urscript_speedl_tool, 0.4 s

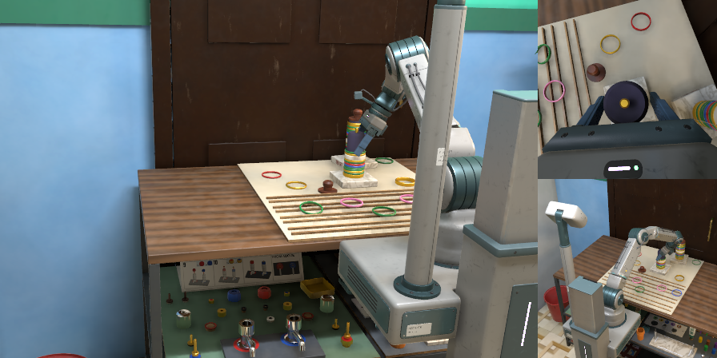R 288 477 1807, -50 87 -4, -7 0 100, 80. Base. Camera 599, 1 31 95, 100 -3 0

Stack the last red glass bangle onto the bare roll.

speedl(in_tool([0.002, 0.000, -0.015, 0.00, 0.00, 0.00]), a=5)
rq_move(70)
set_base([0.000, 0.000, 0.000])
